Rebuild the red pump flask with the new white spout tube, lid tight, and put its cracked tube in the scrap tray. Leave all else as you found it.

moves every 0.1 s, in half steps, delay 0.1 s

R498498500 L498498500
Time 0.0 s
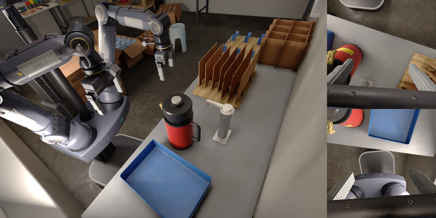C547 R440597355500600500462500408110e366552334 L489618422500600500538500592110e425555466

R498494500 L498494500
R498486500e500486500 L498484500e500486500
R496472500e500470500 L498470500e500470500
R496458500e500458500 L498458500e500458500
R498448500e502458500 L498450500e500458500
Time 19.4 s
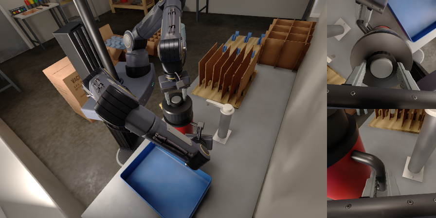C547 R521662359516557581598500481016e460570323 L498622372500600500403500474057e502549449

L498498504500400500500
L498498504498392500500
L498498504500392500500e484486497
L498498504500392500500
L498498502500390500500
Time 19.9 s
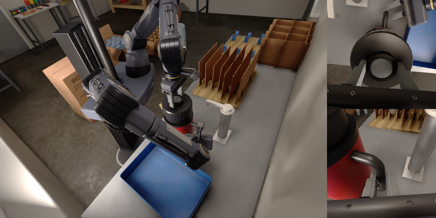C547 R521662359516557581598500481016e460570323 L498622372500600500462500407057e497544448

L500498504500392500500
L500498504500392500500
L500498504500392500500
L500498504500390498500
L500498504500390498500
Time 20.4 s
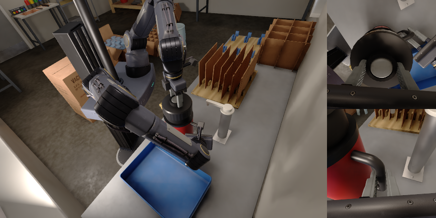C547 R521662359516557581598500481016e460571323 L498621372499600500557500418057e490539447

L500498504500390500500
L498498504500390500500
L498498504500390500500
L498498504502394500500
L498498504502392500500
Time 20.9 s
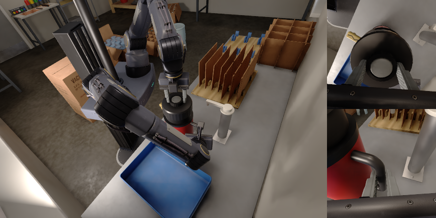C547 R521662359516557581598500481016e460571323 L498621372500600499600500504057e483536445

L500498504500392500500
L500498504500392500500
L500498504500392500500
L498498504500394500500
L498498504500390500500
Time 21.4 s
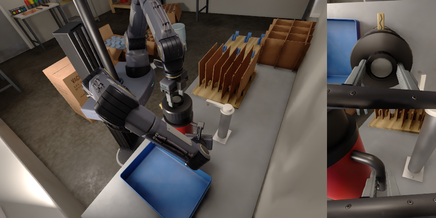C547 R521662359516557581598500481016e460570323 L498621372500600500551500586057e474534442

L500498504500392500500
L500498504500392500500
L500498504500394500500
L498498504502394498500
L498498504502390498500
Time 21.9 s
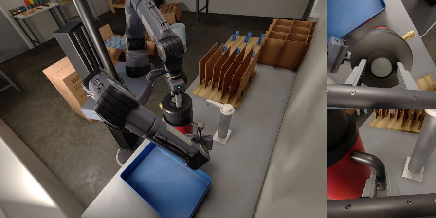C547 R521662359516557581598500481016e460571323 L498621372499600500465500594057e468533439

L500498504502390500500
L500498504500392500500
L498496504500394500500
L498496504500396500500
L498494504500410500500
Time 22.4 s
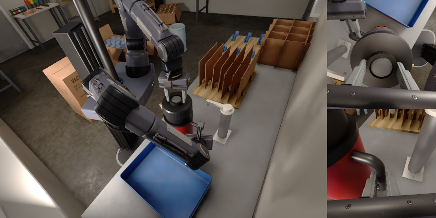C547 R521662359516557581598500481016e460571323 L498621372500600500401500511057e458534434

L498494502500428500500
L498494502502450500500
R500498502498500498524 L498494502500468500500
L500496502500484500500
L500498502500494500500
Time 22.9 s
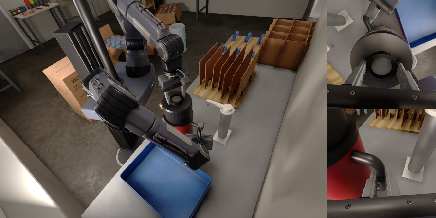C547 R521662359516557581598500480016e460570323 L498620372500600500408500460057e454535432

L498498502500498500500
R498498502500500500500
hold
hold
hold
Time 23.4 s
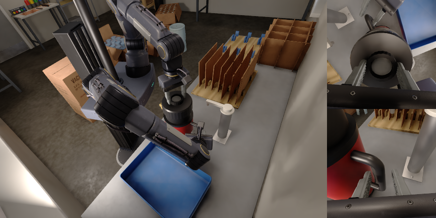C547 R521662358516557580598500480040e460570323 L498619372500600500409500459057e454535432

hold
R495488490 L498484504
R493478474e494488502 L498466504
R490466458498500500500 L498450502
R489454452496500500500 L498440502
R492434456486500503500 L500432506
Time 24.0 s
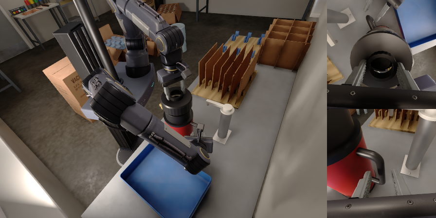C547 R519656350516558580598500480040e457566323 L498610372500600500409500459057e454533434

R496416466474500505500 L501434514
R501398478464500506500 L504450540500502500500
R503388482458500508540 L510470570
R503382484456500508540 L515486593500504500500
R501386486456500508540 L518496605
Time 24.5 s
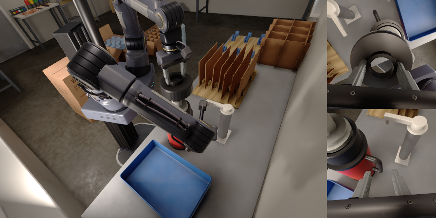C547 R519629343512581557598499480040e450542337 L501599385500600500408500461057e453526446

R496396494456500508540 L518498611500504500500
R486416509460500508540 L516498609500504500500
R466454544464500508540 L518498609500504500500
R446492577466500508533 L518498609502504500500
R437510595468500508500 L518498611502504500500
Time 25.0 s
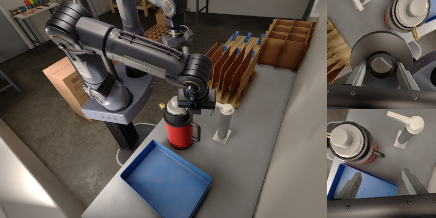C547 R513612350505597524598500480080e439527352 L506599414500600500407500464057e453517467

R437512595470500506500 L516498609500504498500
R442512583474500505500 L515500595
R453510567478500505500 L512498575500502500500
R465508550484500503500 L509498556502502500500
R476504535490500503500 L506498538502502500500
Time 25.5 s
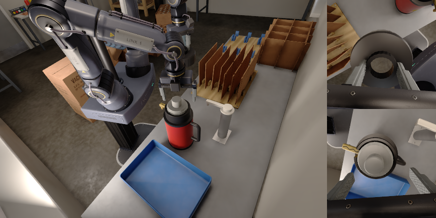C547 R500615369501600503598499480110e430522360 L510599435500600499406500467057e454515483

R485500519 L501498520
hold
hold
hold
hold
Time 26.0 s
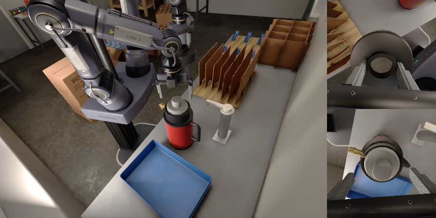C547 R498616372500600500598500480110e429521361 L511599439500600500406500467057e454515487

hold
L498500500
hold
hold
L498498500
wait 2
R498512502
R498524502
R500534500
R500540500
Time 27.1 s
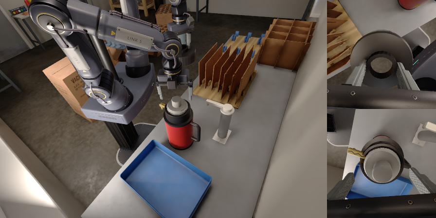C547 R498618372500600500598500480110e431521361 L511599439500600500406500467057e454515486

R498542502
R498536502
R498526500
R498514500
R498506502
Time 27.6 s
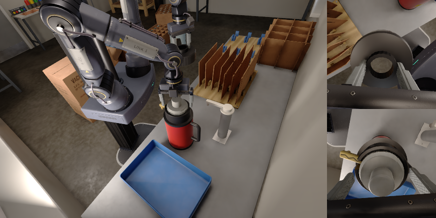C547 R498629372500600500598500480110e437523360 L511599439500600500406500467057e454515487

R498502502
hold
R498498500500498500479
hold
hold
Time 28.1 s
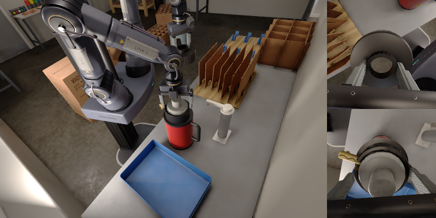C547 R498629372500600500598500480110e437523360 L511599439500600500405500467057e454515487

R498500502
hold
hold
hold
R498500502500500500497
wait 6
R498484502
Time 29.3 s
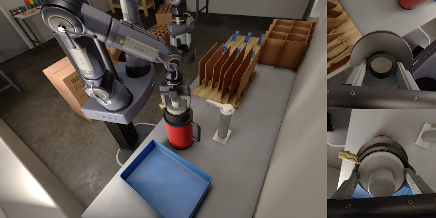C547 R498629372500600500598500481091e437523360 L511599439500600500406500467057e454515486

R498468502
R498450500
R500438498
R510440491500502500500
R525450479500506500500
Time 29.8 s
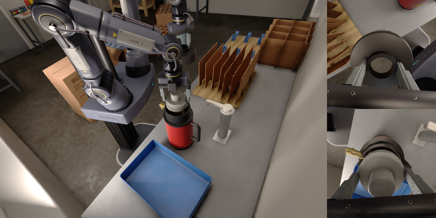C547 R499617372500600500598500480091e431521361 L511599439500600500406500467057e454515487

R552470457498510500500
R573488438498512500500
R588496425500514500500
R590498421500516500500
R588502423500516500500
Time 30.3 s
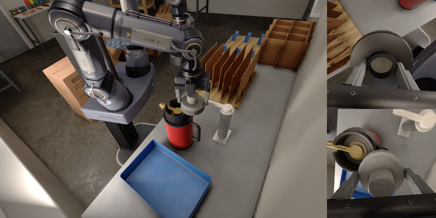C547 R516613357500600500596500471091e441525359 L511599439500600500406500467057e454515486

R584506425500514498500 L496498502
R573522436500512498500
R561542449498512498500e568548492
R542568466498510498500e558544495
R527588477
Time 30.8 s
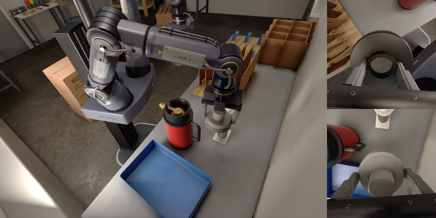C547 R536620340500600500591500459091e461536355 L511599439500600500406500467057e454515487

R511606487500504498500
R504614498500504500500
R500622500
R502620500500502498500
R500622498500504498500
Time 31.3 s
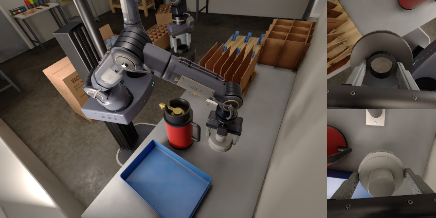C547 R539653337500600500590500456091e475552351 L511599439500600500406500467057e454515487

R500618500
R502612500498502500500
R502604500
R500584498500502498500
R498560500
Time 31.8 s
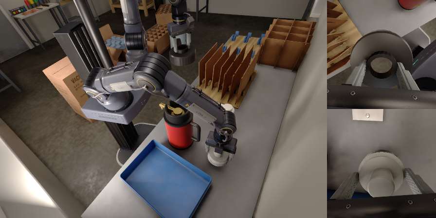C547 R540681337499600500589500454091e483567349 L511599439500600500406500467057e454515487

R498534500
R498520502500500500519
R500508502
R500502502
hold
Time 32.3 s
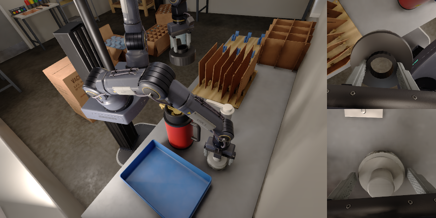C547 R540689336500600500589500453108e486574348 L511599439500600500405500467057e454515487

hold
hold
R498476502
R498452502500500500460
R498422502500498500460
R496402502502492500460
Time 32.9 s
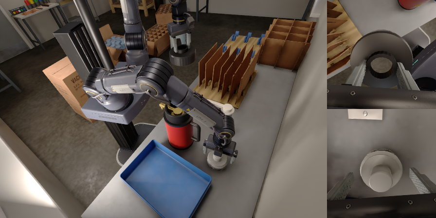C547 R540680337500600500589500454105e483567348 L511599439500600500406500467057e454515487

R494388504504486500460
R492382508508480500462
R493378510510474499500
R490380509508474500500
R490376509508474500500
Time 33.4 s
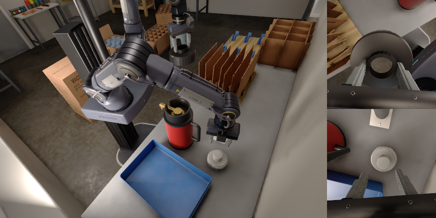C547 R538648338501600506596501472052e471550347 L511599439500600500406500467057e454515487

R491378511510474499500
R485388515510472499500
R475404523508472502500
R460428536508474502500
R444450547510474499500
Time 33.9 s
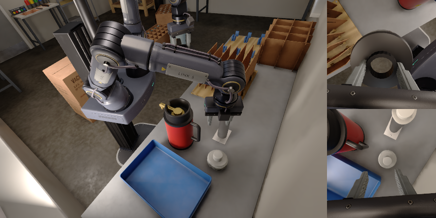C547 R534623342498599513600503494052e462542348 L511599439500600500406500467057e454515487

R427476560510474499500
R418498568508476500500
R408510577508476500500
R406512579508474500500
R414512573508476500500
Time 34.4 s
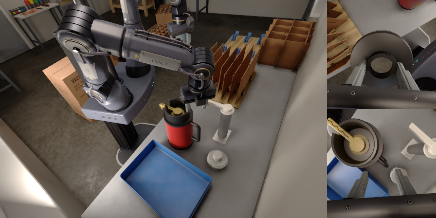C547 R514620359495598520599501517052e447531349 L511599439500600500406500467057e454515487

R425512564508480502500
R443510549506486502500
R460506534504490500500
R479502517502494500500
hold
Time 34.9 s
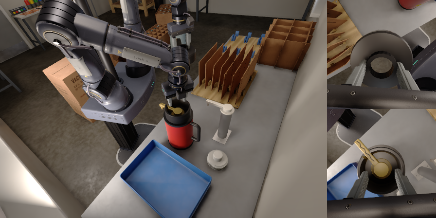C547 R498623373492597524595500532052e436526352 L511599439500600500405500467057e454515487

R498498502
hold
R498500502
R500514500
R500530500
R498542500
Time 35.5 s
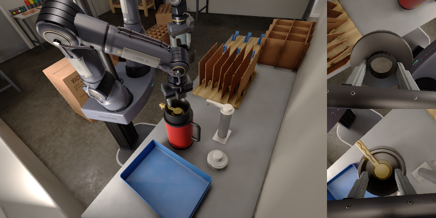C547 R498625373492597524595500532052e437527351 L511599439500600500406500467057e454515487

R498548500e528510497
R498548500
R498544502
R498532500
R498520500
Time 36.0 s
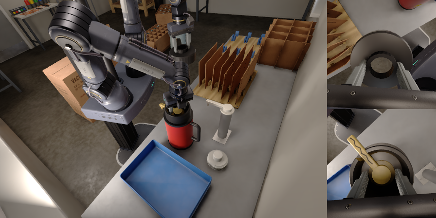C547 R498637373492597524595500532052e444530349 L511599439500600500406500467057e454515487

R498510500
hold
hold
R498498502500500500460
R498498502500500500460
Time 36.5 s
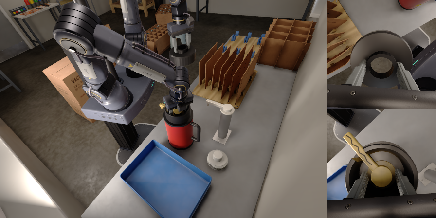C547 R498639372492597524595500532052e445531349 L511599439500600500405500467057e454515487

R500498502500500500460
R500498502500500500460
R498498502500500500490
R498498500500500500490
R498498500500500498490
R498500500500500498490
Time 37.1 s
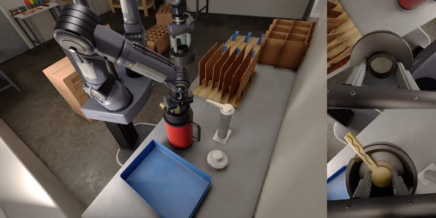C547 R498639372492597525595500532037e445531349 L511599439500600500406500467057e454515487

R498500502500500500500
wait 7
R498500500
hold
hold
R498488500
R498470502
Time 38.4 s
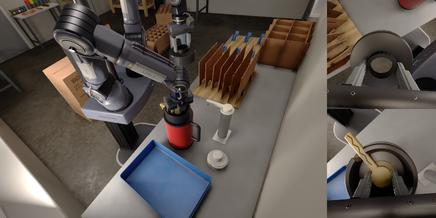C547 R498639372492597525595500532037e445531349 L511599439500600500406500467057e454515487

R498436502
R498408502
R498382502
R498370502
R498366502
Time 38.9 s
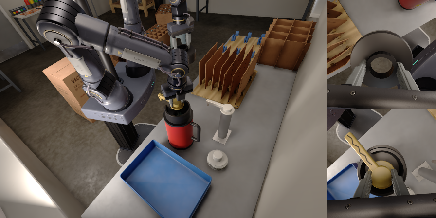C547 R498621372492597524595500532037e435526353 L511599439500600500406500467057e454515487

R498362502
R498364502
R498370500
R489386485494498500500
R478414463486494499500
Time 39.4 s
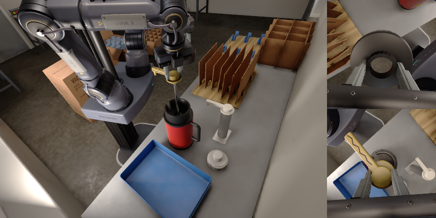C547 R498585372492597524595499532037e424522357 L511599439500600500406500467057e454515487

R460460428474490495500
R447502399462486494500
R442536391456484492500
R449554399454482492500
R457576414454482492500
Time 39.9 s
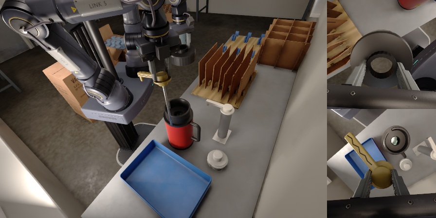C547 R488577352495600498591505540037e412520360 L510599439500600500405500467057e454515487

R468596432456484492500
R475614445456484492500
R479624453456484492500
R484622459458484492500
R484620463460484494500
